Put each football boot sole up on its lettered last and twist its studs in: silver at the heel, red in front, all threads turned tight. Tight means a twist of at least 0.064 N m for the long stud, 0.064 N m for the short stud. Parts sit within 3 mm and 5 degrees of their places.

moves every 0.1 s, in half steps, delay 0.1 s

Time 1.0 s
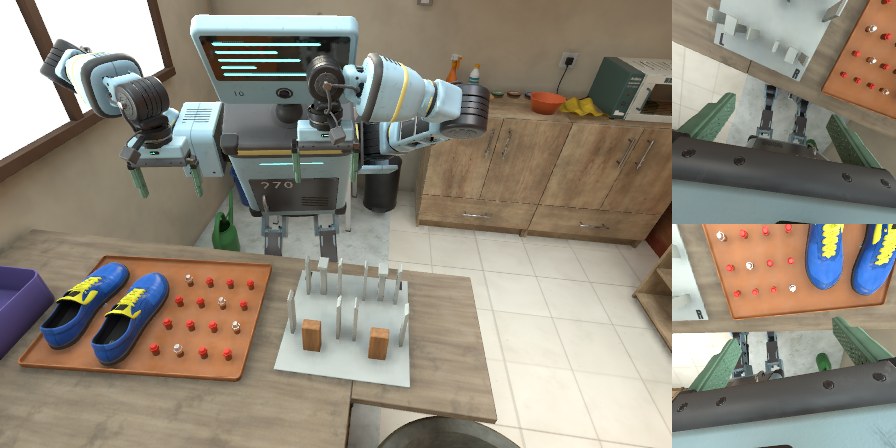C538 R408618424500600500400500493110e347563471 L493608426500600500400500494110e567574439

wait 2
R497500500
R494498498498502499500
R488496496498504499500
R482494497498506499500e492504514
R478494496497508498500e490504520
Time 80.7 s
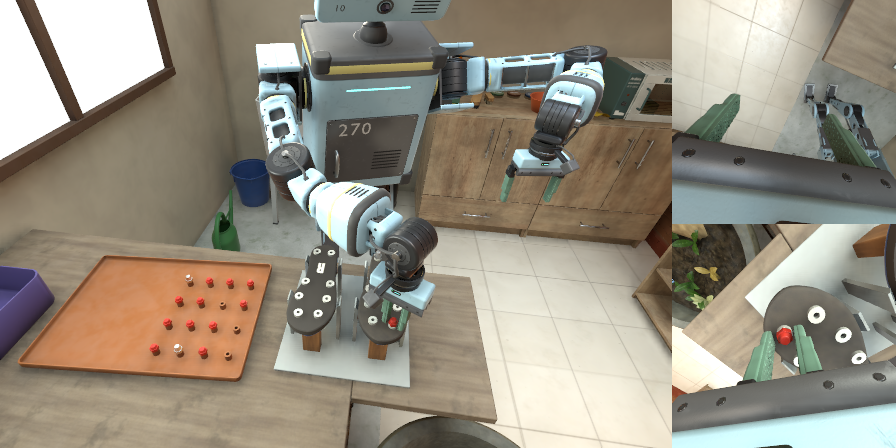C538 R531655366500600500416500554025e477600421 L620632444500600500400500499100e663569508

R476454499500492500500
R453458500500480500500
R430476500503468500500e426490492
R417490501503464500500
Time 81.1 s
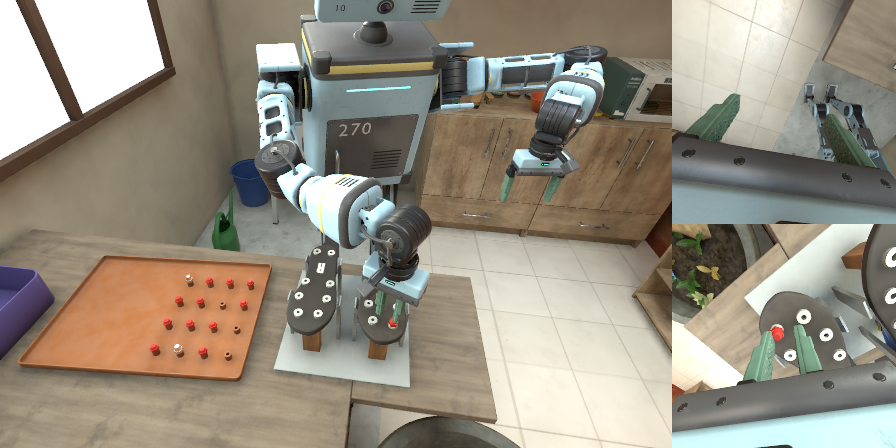C538 R523648366500600500411500545025e465598419 L620632444500600500400500499100e663569508

R416494500501464498500
R417500501503464500500
R417498501502462501500
R417500501500462500500
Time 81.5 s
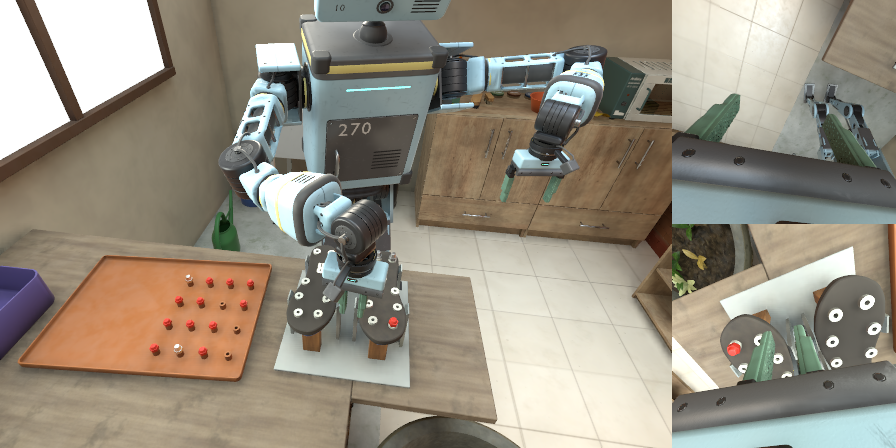C538 R505646366500600500402500518025e447598420 L620632444500600500400500499100e663569508

R416502500501464498500
R414500501503464500500e434492515
R414500501502464501500e437490518
R417498501500464500500e440492520
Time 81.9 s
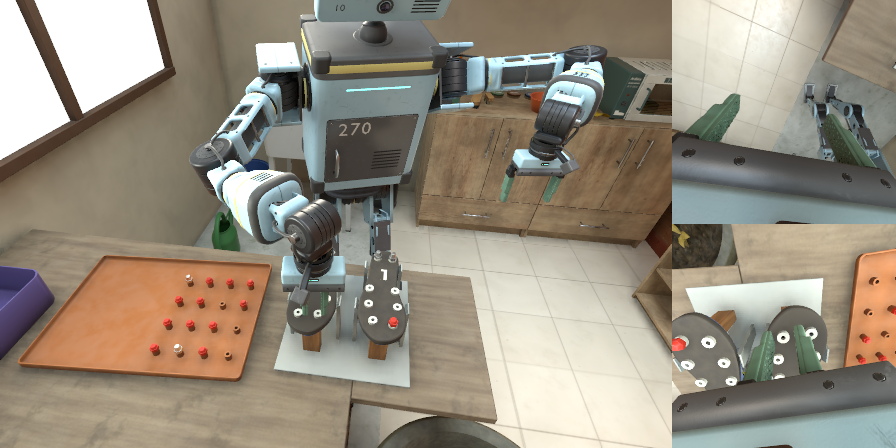C538 R486646366500600500401500489025e432597423 L620632444500600500400500499100e663569508

R417500501501464498500
R417500501501464498500
R416502500502464501500
R416506500502464501500
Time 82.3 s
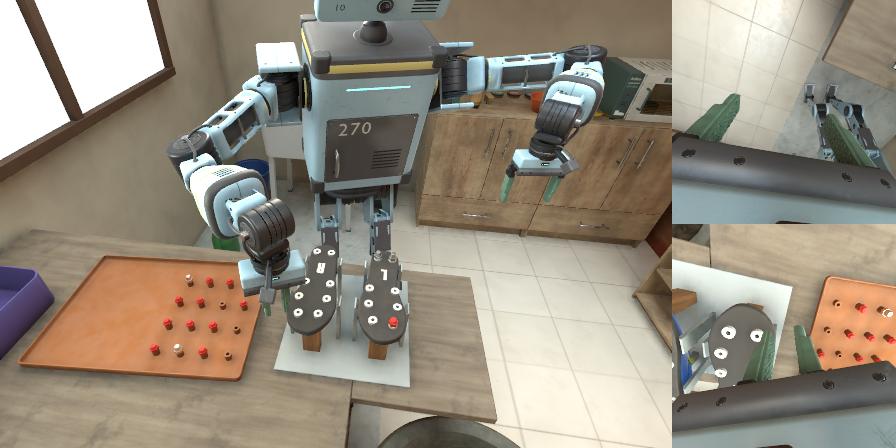C538 R467646366500600500407500462025e420596429 L620632444500600500400500499100e663569508

R416514502501464498500
R416526502501464498500
R416536502500464500500
R419548502500464500500
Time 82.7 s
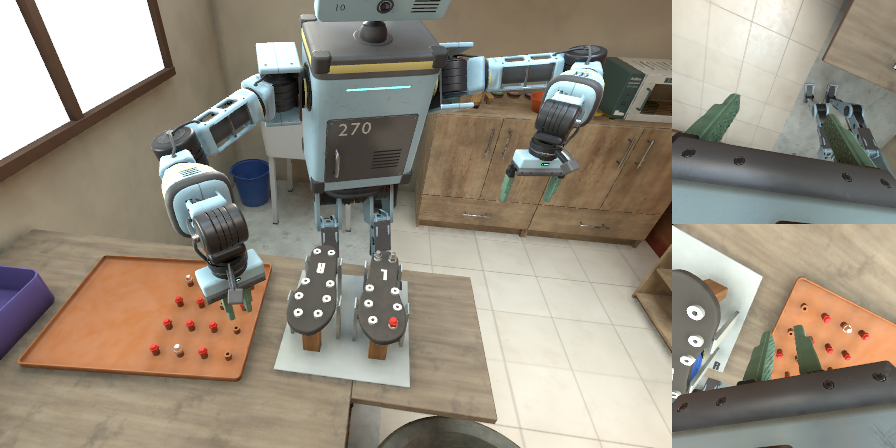C538 R449651366500600500422501438025e411598435 L620632444500600500400500499100e663569508

R423560500500466500500
R432576501500472500500e485514516
R443584503500476500500e493518510
R456572502500480500500
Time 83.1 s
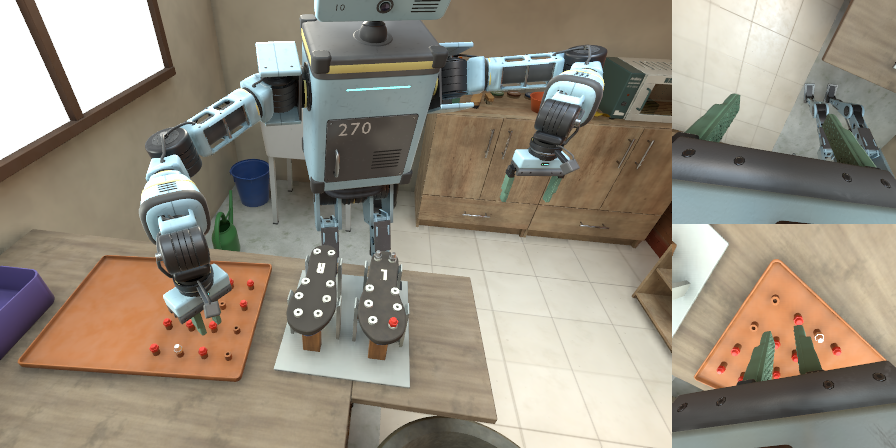C538 R433666366500600500438500421025e407601439 L620632444500600500400500499100e663568508

R470558503500486500500
R486528499499492502500
R496510499
hold
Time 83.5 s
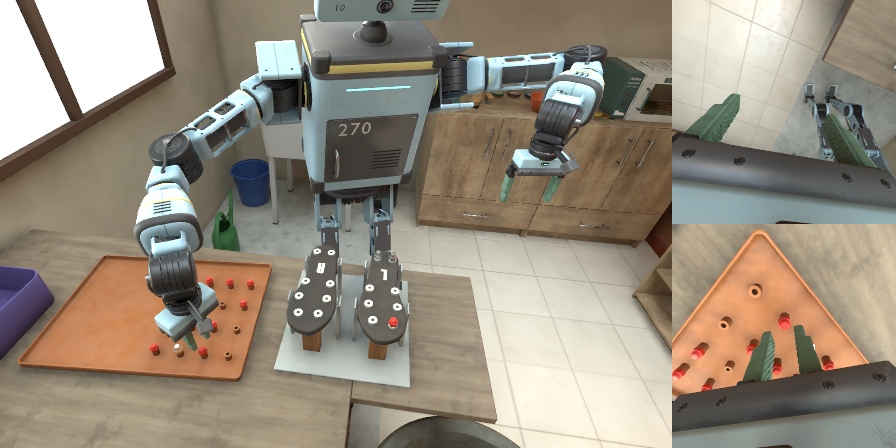C538 R427676367500600500446500416025e408604439 L620632444500600500400500499100e663569508

hold
R500520500500502500500
R500540500
R502544501501502498500
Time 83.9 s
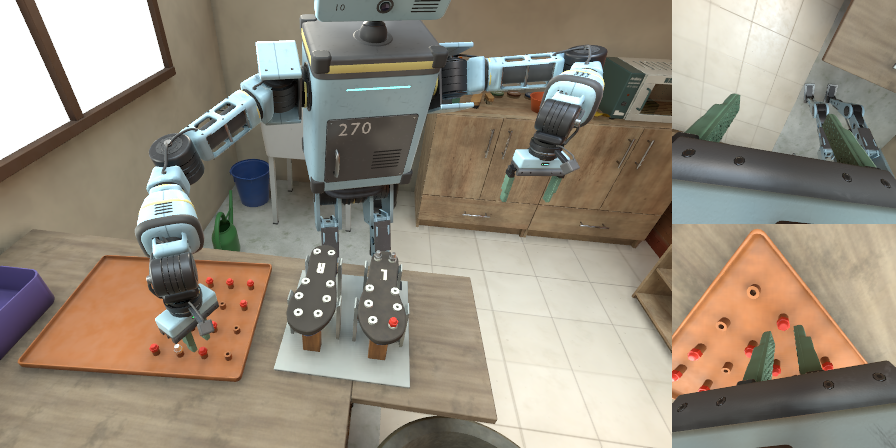C538 R427679366499600500445500416025e409606439 L620632444500600500400500499100e663569508

R502534501
R500518500
R500506500
hold
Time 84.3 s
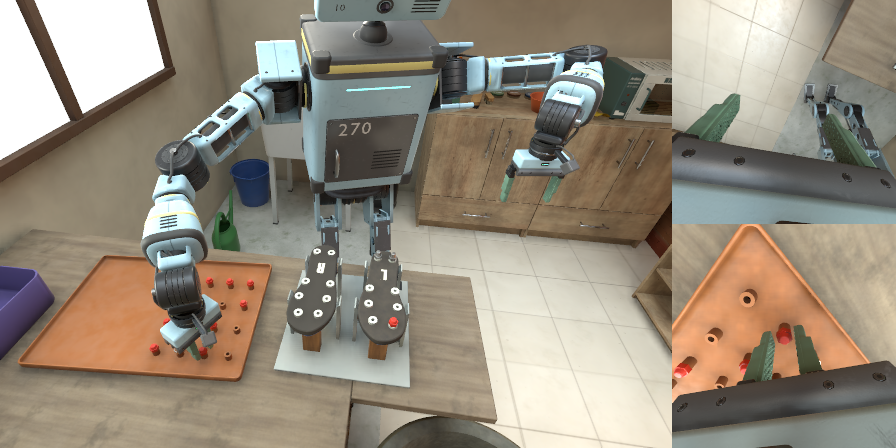C538 R427685366500600501445501417025e411608438 L620632444500600500400500499100e663569508

R500500500499500502475
hold
hold
hold
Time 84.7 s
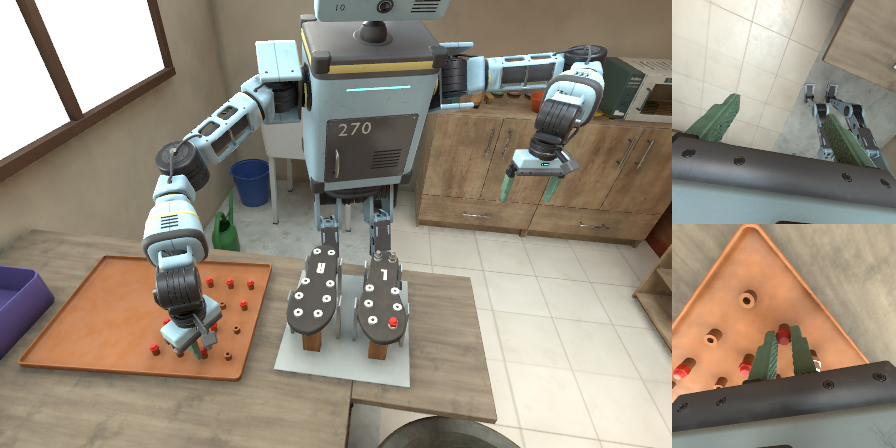C538 R427685366500600500445500417016e410608438 L620632444500600500400500499100e663569508

R500494500
R503468500
R508440499500496497500
R521418498501490498500
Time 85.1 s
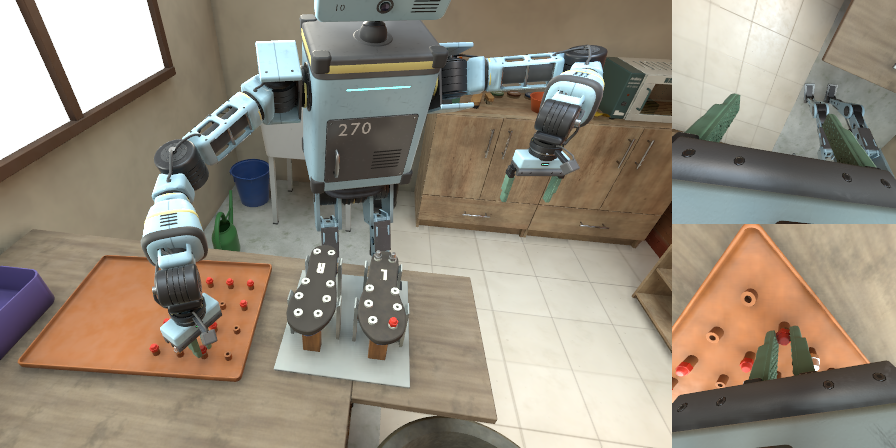C538 R428680366500600500445500416016e408605439 L620632444500600500400500499100e663569508

R534410501500484500500
R544408501500480500500
R552414501503478500500e505466486
R566432499501472498500e516472479
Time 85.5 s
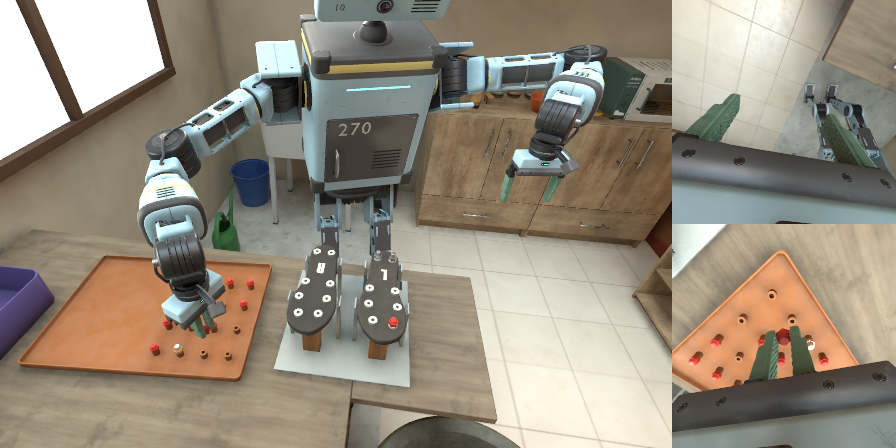C538 R437658367500600500459500409016e407598438 L620632444500600500400500499100e663569508

R576450499500466500500
R577462500500466500500
R577468500501466498500
R579476501501464498500
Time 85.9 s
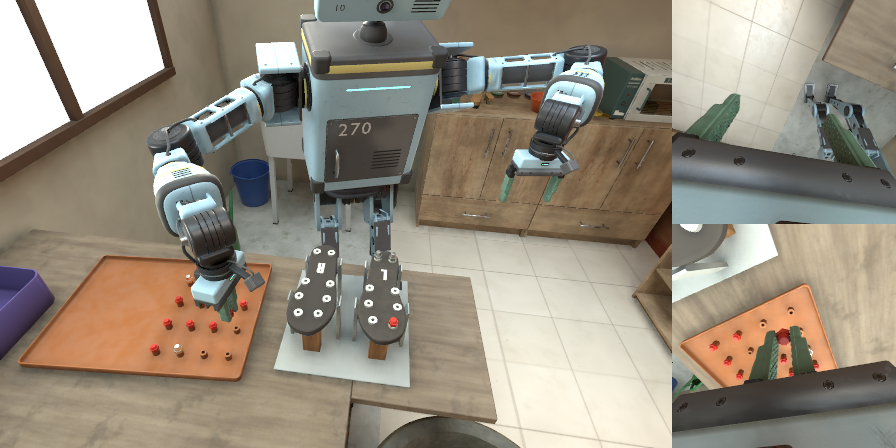C538 R452649367500600500481500402016e413596433 L620632444500600500400500499100e663569508

R579486501500464500500
R577492500500464500500
R579496501500466500500
R579500501500466500500e548496476
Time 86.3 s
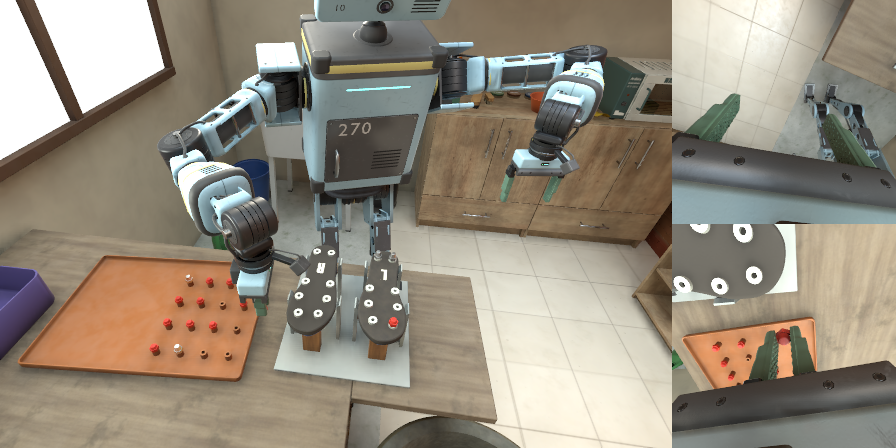C538 R469646367500600500508500400016e423596427 L620632444500600500400500499100e663569508

R579500501501464498500e550494477
R577500500501464498500
R579500501500466500500
R579500501498466499500
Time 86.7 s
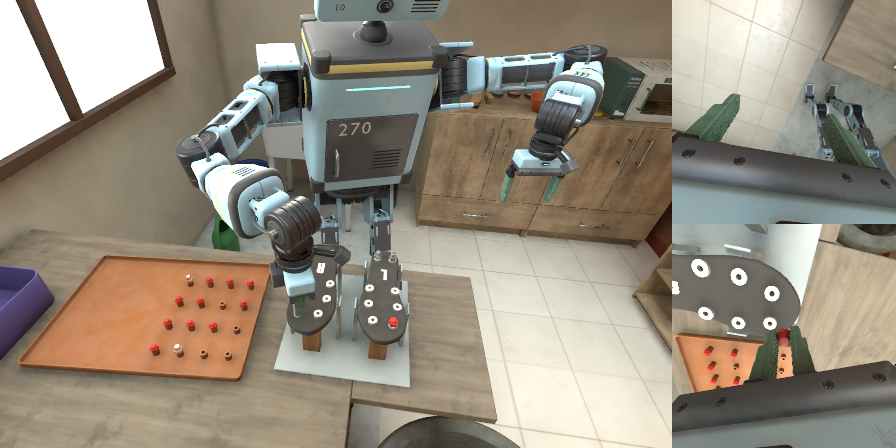C538 R487646368500600501535501406016e435595422 L620632444500600500400500499100e663569508

R579500501498464499500
R576500502500464500500
R579500501500466500500
R579500501500466500500
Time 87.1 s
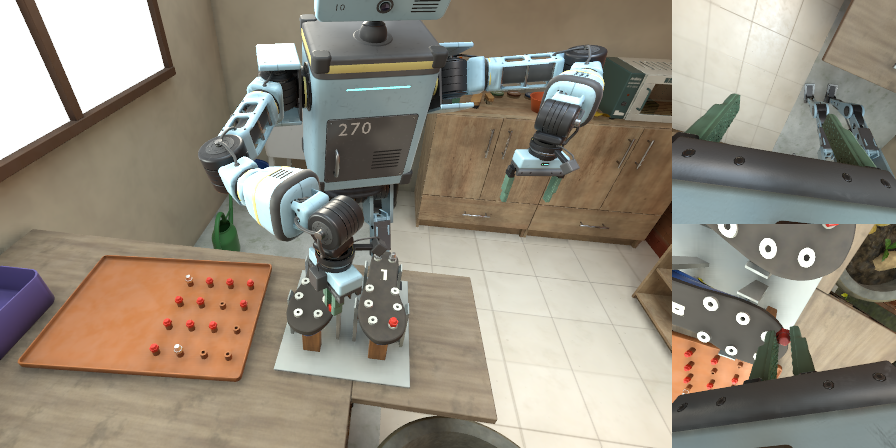C538 R504646368500600500559500419016e448595419 L620632444500600500400500499100e663569508

R576500502500466500500
R562500501500472500500
R544500501498480499500
R523498500498488499500
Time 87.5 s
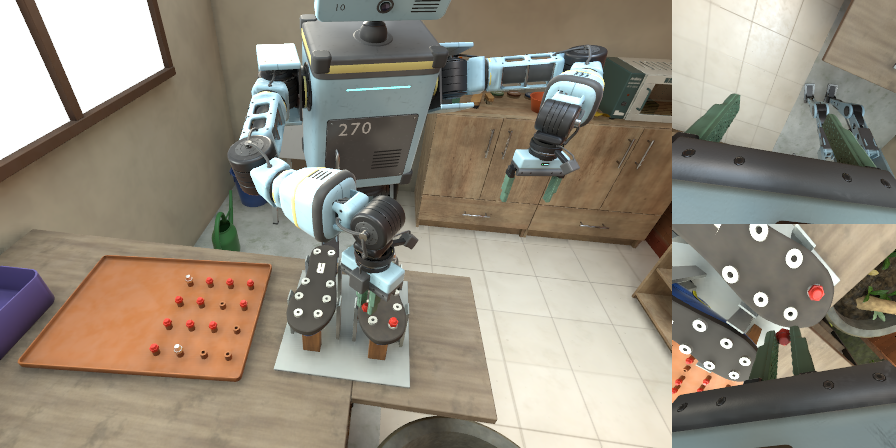C538 R519646369500600500576500435016e461595418 L620632444500600500400500499100e663569508

R507500500
R502500501
hold
hold
R498516499e500500500
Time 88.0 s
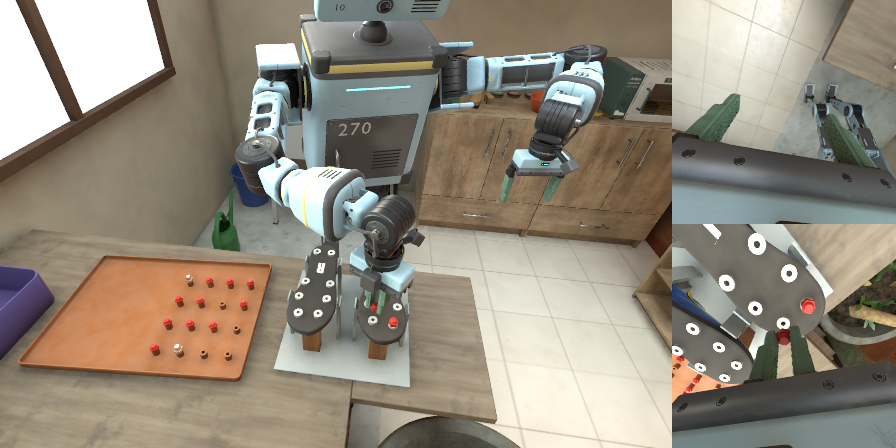C538 R521646369500600500578500438016e462595418 L620632444500600500400500499100e663569508

R497532500503500500500
R497534500
R498526499500500500500
R498518499
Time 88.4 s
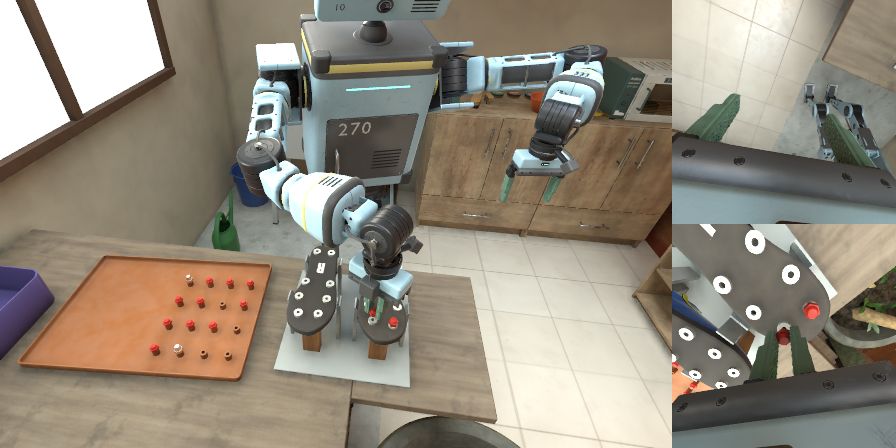C538 R521653369500600501578500438016e462597419 L620632444500600500400500499100e663568508

R499516502500504500500
R500512500500530500500
R500504500499562502500
R502502501499586502500
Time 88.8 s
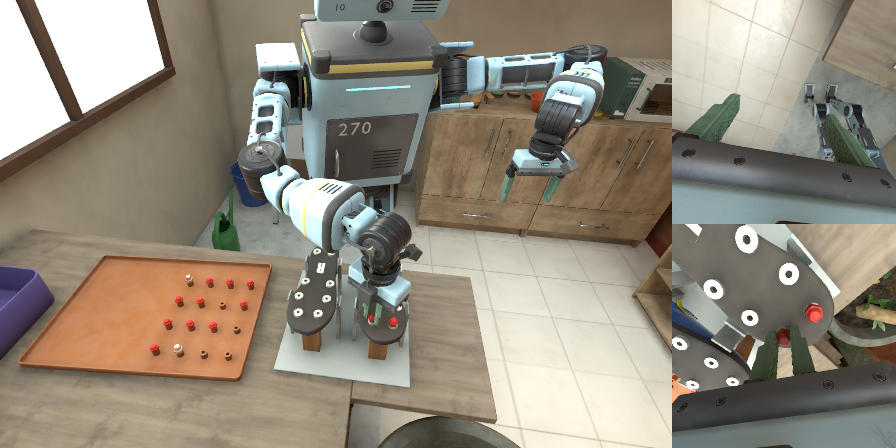C538 R521655369500600501567500426016e463599419 L620632444500600500400500499100e663568508

R501502498499600502500e500502500
R500502500499604502500
R500502500499606502500
R500502500499608502500
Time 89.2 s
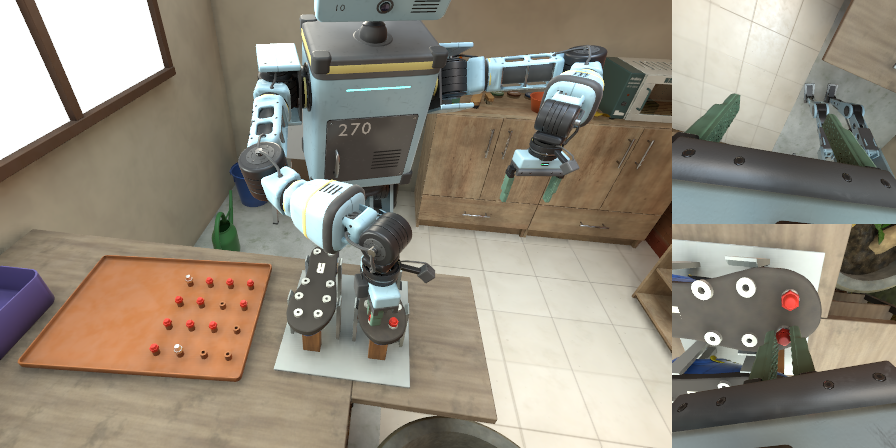C538 R521655369500600500498500400016e463600419 L620632444500600500400500499100e663569508

R501500498499608502500
R501500498497606500500e502502501
R501500498497606500500
R498500499499606502500
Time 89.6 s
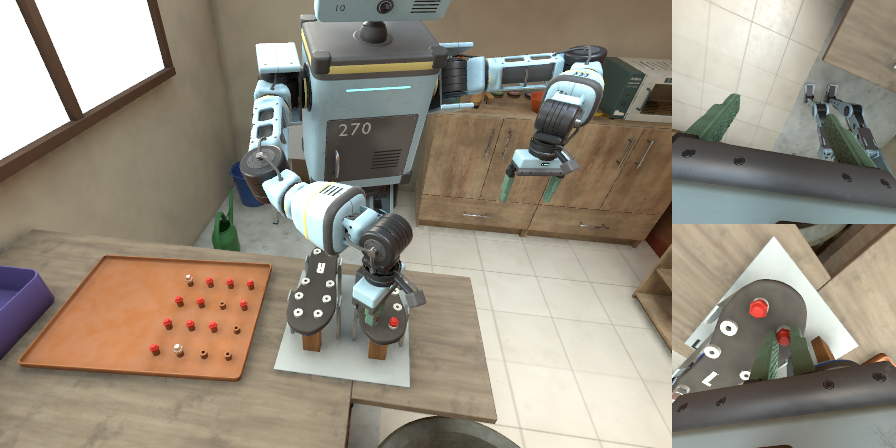C538 R521655368500600500425500434016e463601419 L620632444500600500400500499100e663569508

R498500499499606502500
R500500500497600500500
R500500500497592500500e500502500
R500500500500580500500
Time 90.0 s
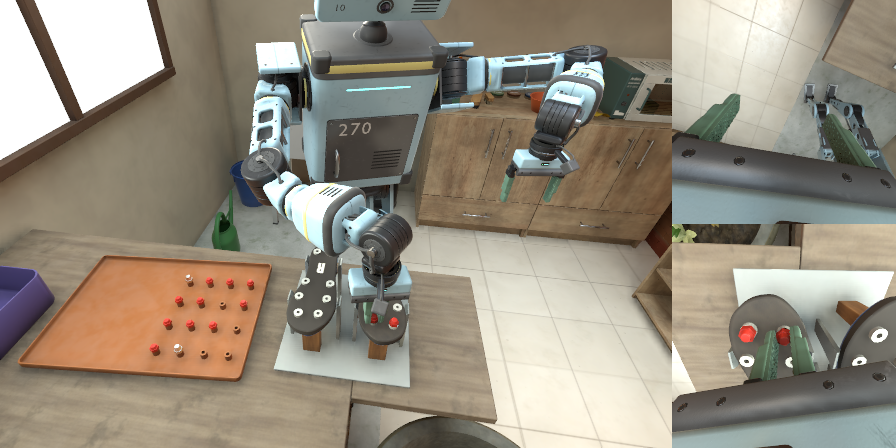C538 R521655368500600500400500506016e464603420 L620632444500600500400500499100e663569508

R500500500500568500500
R500500500499552502500
R500500500500538500500
R500500500500520500500
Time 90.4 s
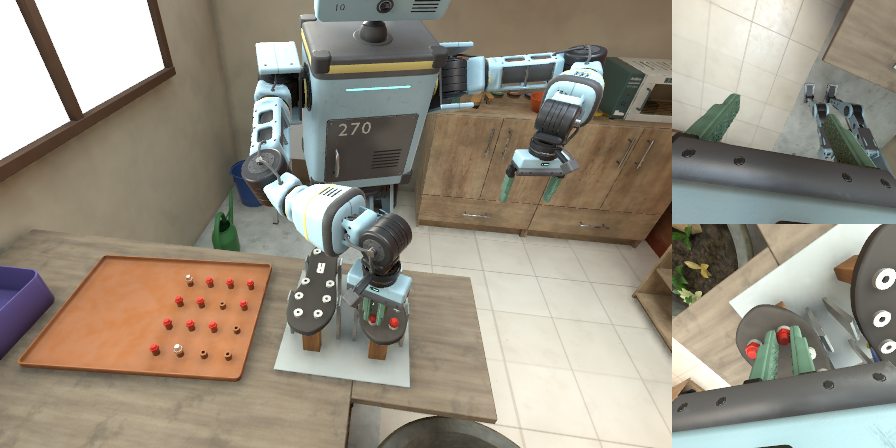C538 R521655368500600500413500550016e464604420 L620632444500600500400500499100e663569508

hold
hold
R500500500500502500510
R500500500500502500509
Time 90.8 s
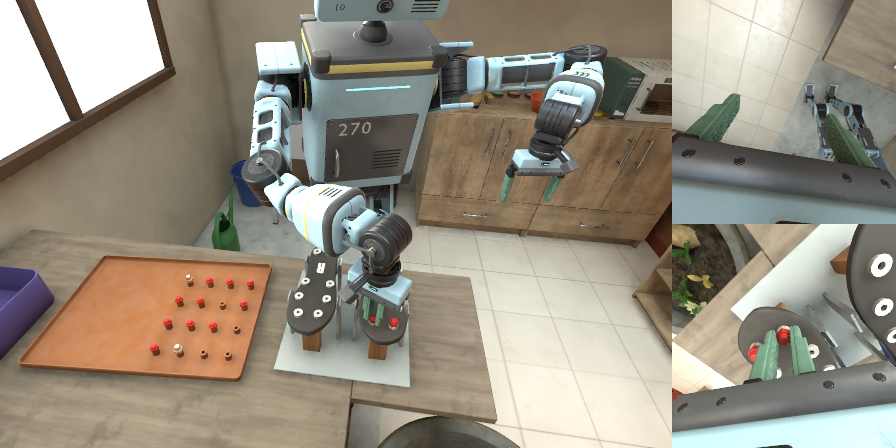C538 R521655368500600500416500555016e464604420 L620632444500600500400500499100e663568508

hold
hold
R499496502
R492474504501496498500
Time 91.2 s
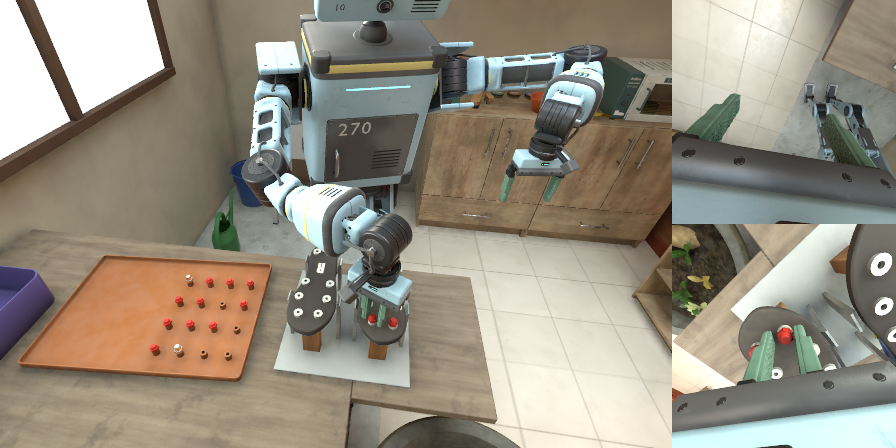C538 R521655368500600500417500555025e464604420 L620632444500600500400500499100e663569508

R481454506501490498500
R463458513500478500500
R448476523500468500500
R438490526502464501500e425498504
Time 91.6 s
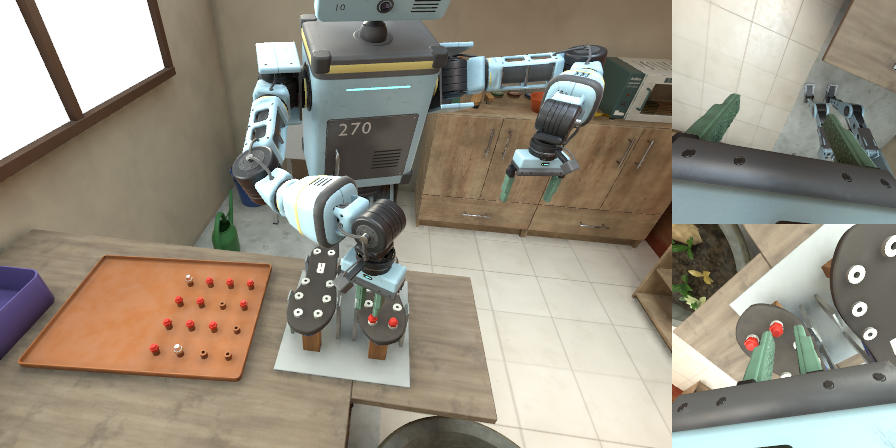C538 R515647371500600500410500545025e454602420 L620632444500600500400500499100e663569508

R436496525503462500500e426498509
R435500527503462500500
R437498528501462498500
R437502528502464501500
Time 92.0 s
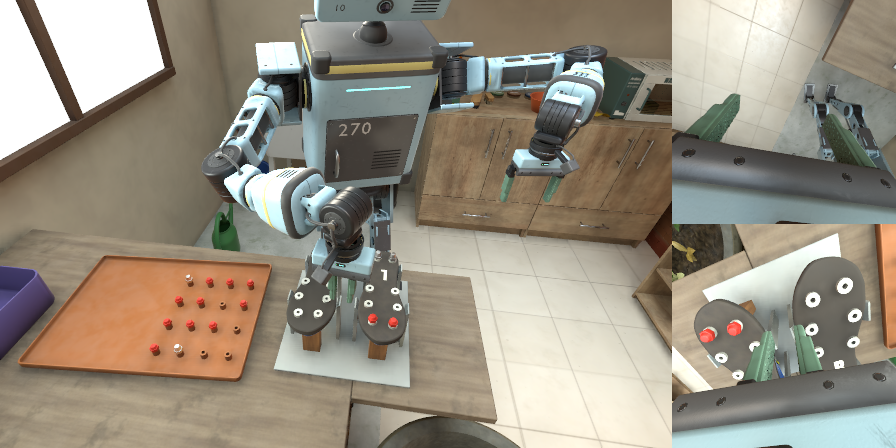C538 R499646377500600500401500513025e437603423 L620632444500600500400500499100e663569508

R436500525502464501500
R436500525501462498500
R435500527501462498500
R437500528502464501500
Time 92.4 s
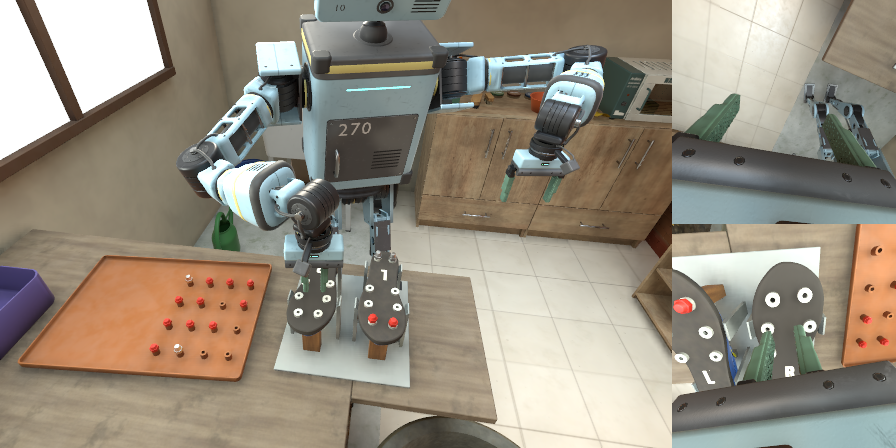C538 R484646383500600500401500484025e423602429 L620632444500600500400500499100e663569508

R437500528502464501500
R436500525501464498500
R436500525501464498500
R437502528502464501500
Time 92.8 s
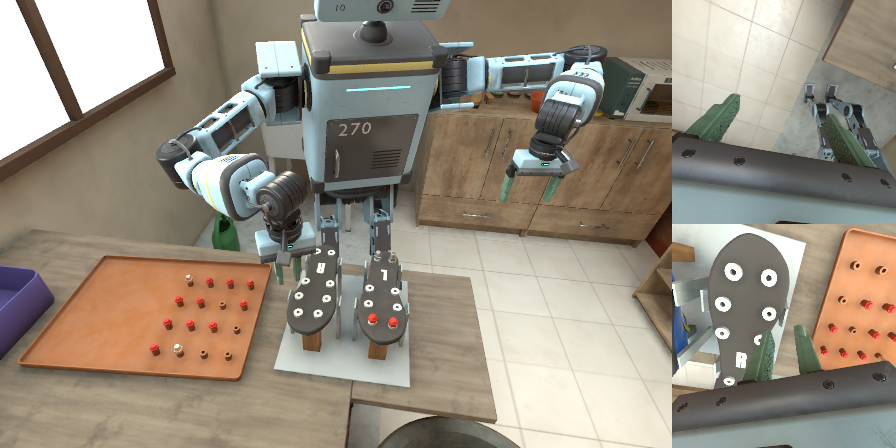C538 R472646388501600500408501461025e410601436 L620632444500600500400500499100e663569508

R437506528502462501500
R435512527501462498500e448482543
R435522527501464498500
R439544525500466500500
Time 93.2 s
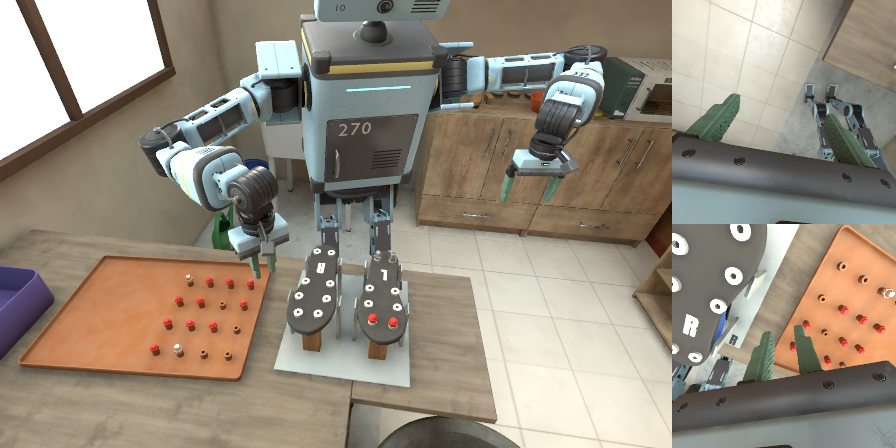C538 R458648394500600500423501436025e398598446 L620632444500600500400500499100e663569508

R445568524500468500500
R453588523502472501500
R462594517502478501500
R472582511500484500500
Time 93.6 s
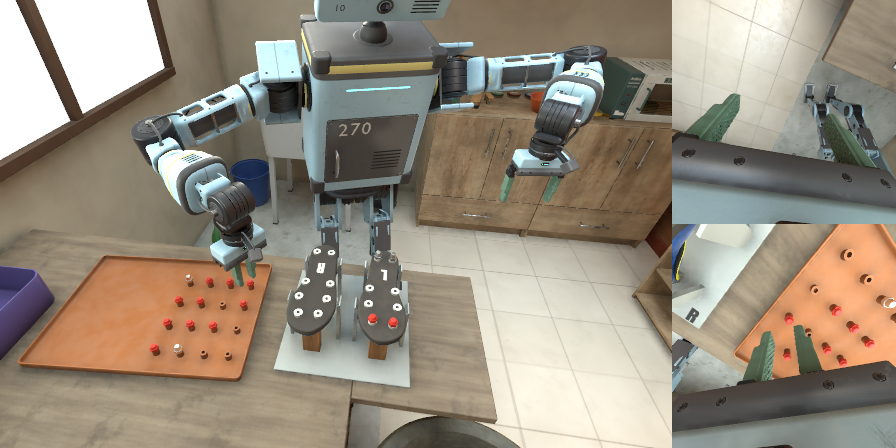C538 R447665399500600501440501420025e393601454 L620632444500600500400500499100e663569508

R478562509500488500500
R488534506
hold
hold
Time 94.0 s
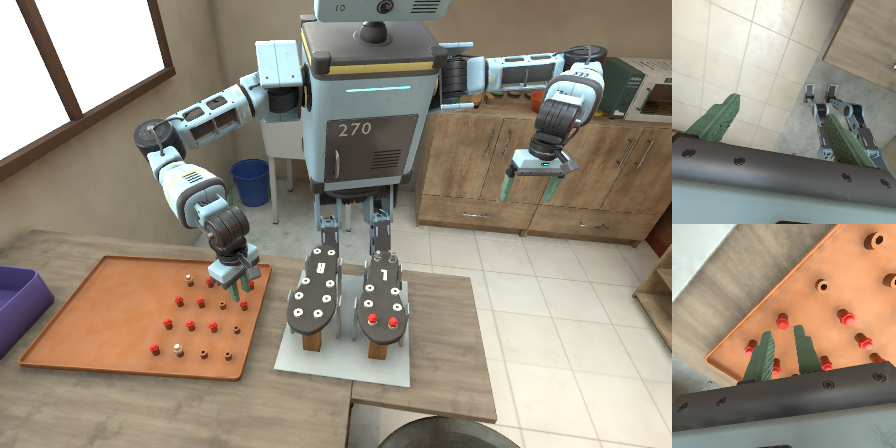C538 R443676401500600501446501416025e392602455 L620632444500600500400500499100e663569508

hold
R502520501498500499500
R502542504
R502544504
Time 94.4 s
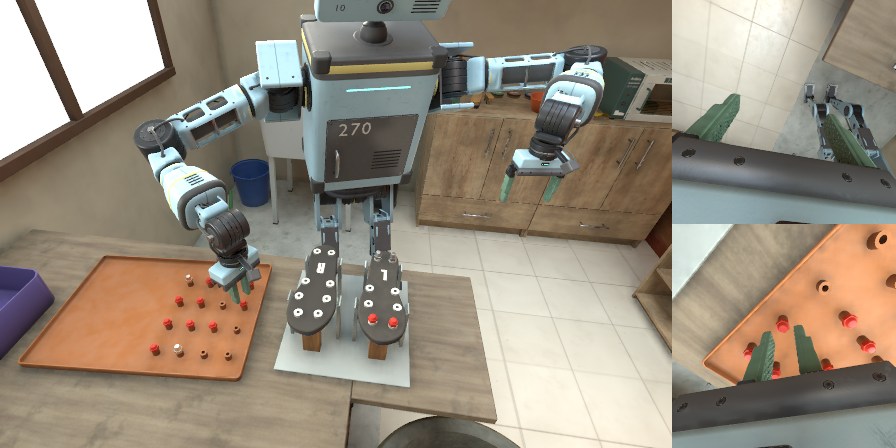C538 R443680401500600500446500416025e393604455 L620632444500600500400500499100e663569508

R503532500
R500520500
hold
hold
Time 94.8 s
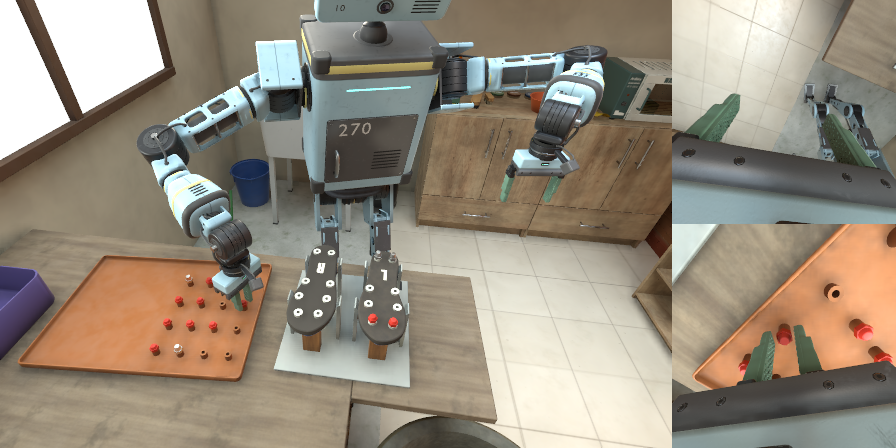C538 R443685401500600500446500416025e394606455 L620632444500600500400500499100e663569508

R500498500500500500475
hold
R500500500
hold
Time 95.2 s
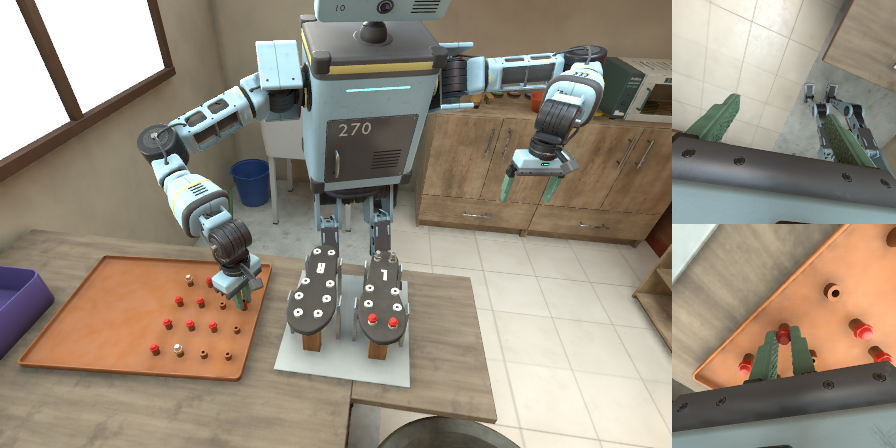C538 R443685401500600500446500416016e394606455 L620632444500600500400500499100e663569508

R500496500
R504468498
R510436497500498500500
R519412494500492500500e496468492
R529404491500486500500
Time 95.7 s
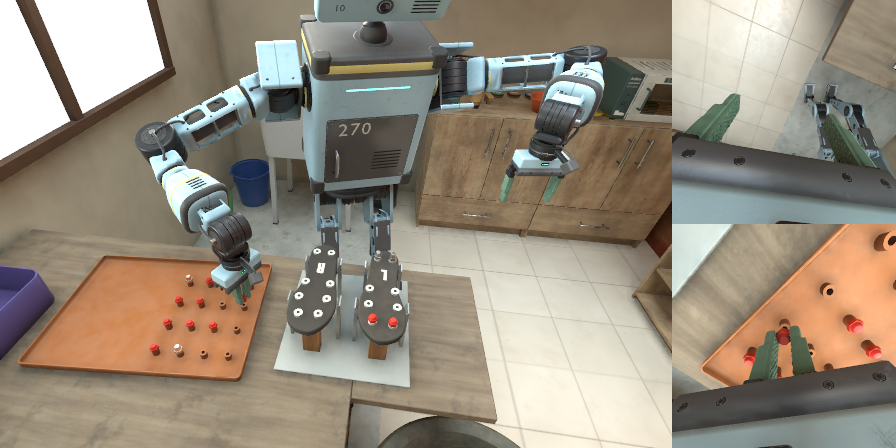C538 R445675401500600500447500415016e392602455 L620632444500600500400500499100e663569508

R536400489502484501500
R541404488503482500500
R554418485501474498500
R566436482500468500500
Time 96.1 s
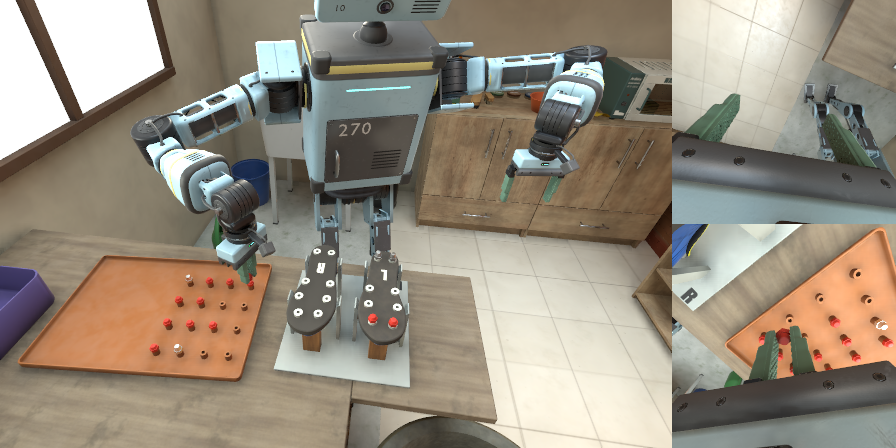C538 R455652398501600500462500407016e396598449 L620632444500600500400500499100e663569508

R574462481500466500500
R578482479500466500500
R578494479500464500500
R578500479500464500500e562504454
